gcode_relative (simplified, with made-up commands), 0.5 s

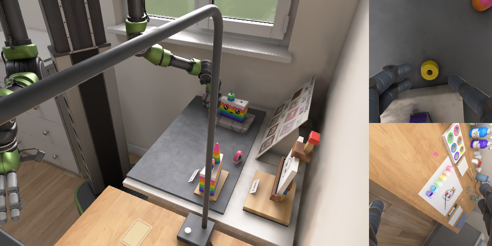R 565 -386 296, 62 -19 -76, 77 -1 64, 126, tips 0 -75 146, 12 74 147, -12 74 147. L 172 547 51, 0 -2 -100, -17 98 -2, 48, tips 0 33 145, 12 -32 147, -12 -32 146. Base. Camera 1114 -273 835, -67 45 -59, 56 83 0

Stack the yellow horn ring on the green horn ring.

T2 G91 G1 X-0.1 Y0.4 Z-17.5 A-0.3 B0.1 C0.0 S32.2
T2 M100 (thumb) 0.0 -1.3 -0.4
T2 M100 (index) 0.0 -0.3 -0.6
T2 M100 (middle) 0.0 0.8 -0.4
